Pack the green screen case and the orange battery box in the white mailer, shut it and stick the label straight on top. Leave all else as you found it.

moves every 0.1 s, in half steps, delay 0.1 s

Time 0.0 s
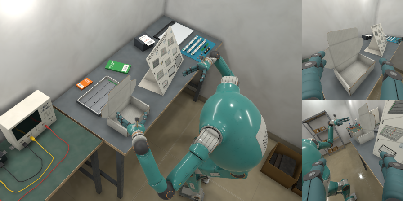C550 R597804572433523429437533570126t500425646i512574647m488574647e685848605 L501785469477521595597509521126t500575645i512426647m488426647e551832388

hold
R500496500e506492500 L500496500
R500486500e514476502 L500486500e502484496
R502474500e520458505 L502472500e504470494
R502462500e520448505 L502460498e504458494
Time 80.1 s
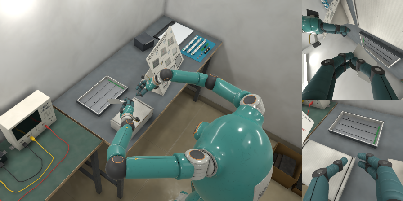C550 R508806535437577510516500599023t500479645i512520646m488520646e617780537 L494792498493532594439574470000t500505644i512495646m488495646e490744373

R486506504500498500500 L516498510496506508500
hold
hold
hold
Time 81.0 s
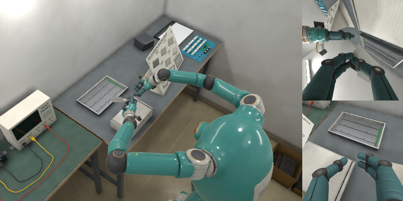C550 R505807536436577509515500599023t500479645i512520646m488520646e615780535 L496792500494534594435570470000t500505644i512495646m488495646e490741377

L500500502
hold
hold
L500500500504498492500
L500502500508494484500
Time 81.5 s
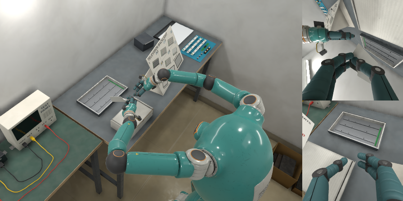C550 R505807536436577509515500599023t500479645i512520646m488520646e615780535 L496792501494534594435570470000t500505644i512495646m488495646e490741378

L500502500511490472500
L502502500515488462500
L502504500517486458500
L502504498519484459500t500497499
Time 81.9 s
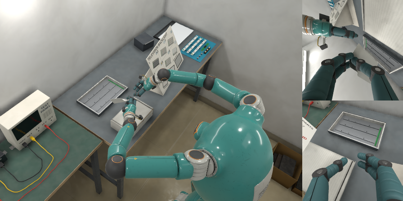C550 R505807536436577509515500599023t500479645i512520646m488520646e615780535 L497792501494528596452583473000t500505644i512495646m488495646e490749375

L504502500519484459500t500498499e504562486
L504504500519484459500
L504504500519484459500
R500496500 L504502500519484459500
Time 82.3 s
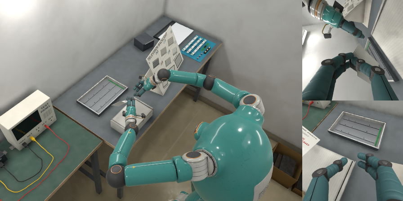C550 R505807536437577509515500599023t500479645i512520646m488520646e615780536 L497792501490518598484597481000t500505644i512495646m488495646e491763372

L504506500517484456500
L504508500517484456500
L502508500519484459500e520562499
L502512500519484459500
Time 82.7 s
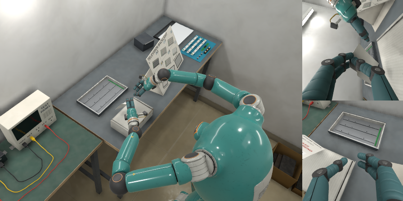C550 R505807536436577509515500599023t500479645i512520646m488520646e615780536 L497793500481509598522598496000t500505644i512495646m488495646e495780370

L504514502519486459500
L504516502517486460500
L502512500513488468500
L502506500509492478500
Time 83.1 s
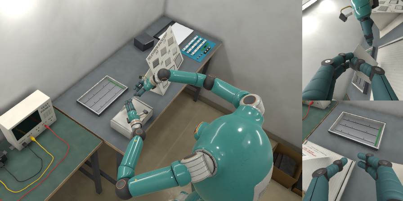C550 R505807536436577509515500599023t500479645i512520646m488520646e615780536 L498796501472503596549586512000t500505644i512495646m488495646e501793371

L500504500506496490500
hold
L500500500500500500500
hold
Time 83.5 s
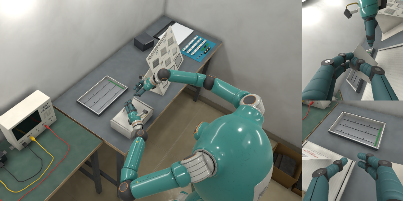C550 R505807536436577509515500599023t500479645i512520646m488520646e615780536 L498797500470502595555582516000t500505644i512495646m488495646e503796371

hold
hold
L502508500
L506516498
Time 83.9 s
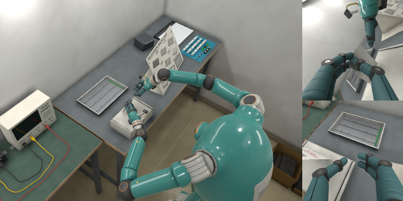C550 R505807536436577509515500599023t500479645i512520646m488520646e615780536 L498797501470502595555582516000t500505644i512495646m488495646e503796371

L512516494
L518514488e506506490
L520512485m500503499e506506488
L520512485
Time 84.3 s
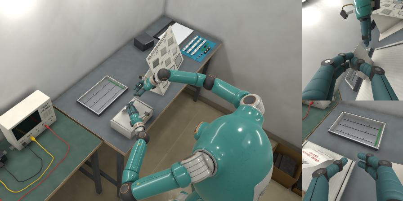C550 R505807536436577509515500599023t500479645i512520646m488520646e615780536 L501800499470502595555582516000t500505644i512495646m488495646e504798370

L520516487
L520516489i500502499
L518518488
L516518488t500497499
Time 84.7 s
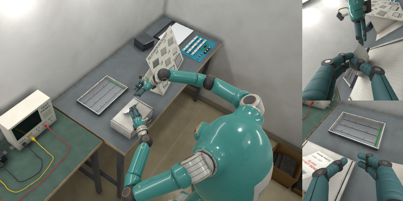C550 R505807535436577509515500599023t500479645i512520646m488520646e615780536 L505803496470502595555582516000t500505644i512495646m488495646e507801367

L514518488
L512516492
L508510496
Li500503499
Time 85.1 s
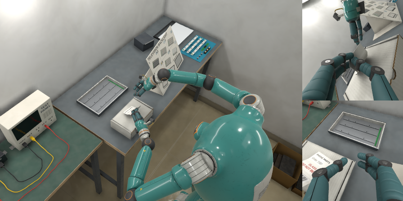C550 R505807535436577509515500599023t500479645i512520646m488520646e615780536 L508807494470502595555582516000t500505644i512495646m488495646e510805365

Lm500503498
hold
hold
L502506498498496500500t500496498
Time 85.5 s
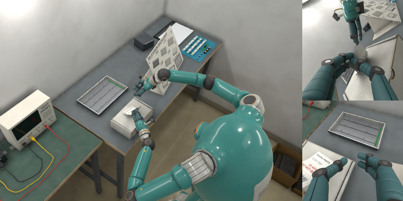C550 R505807536436577509515500599023t500479645i512520646m488520646e615780536 L508807494470502595555582516000t500505644i512495646m488495646e511805365

L506512498498492498500
L510516498498490496500m500504499
L510518496498490498500
L508516498498490498500i500503499e512514506
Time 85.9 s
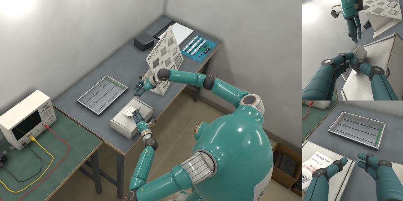C550 R505807536436577509515500599023t500479645i512520646m488520646e615780536 L509809493464504593555581518000t500504644i512495646m488495646e512808366

L506512498498492498500t500496498
L502506500
Lt500495498m500504498
Li500504499
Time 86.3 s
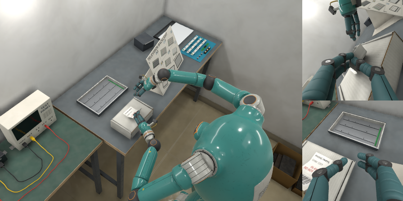C550 R505807536436577509515500599023t500479645i512520646m488520646e615780535 L510812493460505592555581520000t500504644i512495646m488495646e515810367

L500500500
R500500498 Lm500505498
R496502488500504496500 L496500502500498500500t500494497i500504498
R489504476500510490500 L492500504
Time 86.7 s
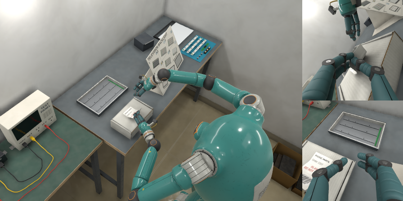C550 R505807535437577510515500599023t500479645i512520646m488520646e615780535 L510812493460505592555581520000t500504644i512496646m488495646e515810367

R479506457500516482500 L490500504500496500500
R474512443499520476500 L490500502i500505498
R470512435499522472500
R468512433499524472500 L498500500t500493497m500506498
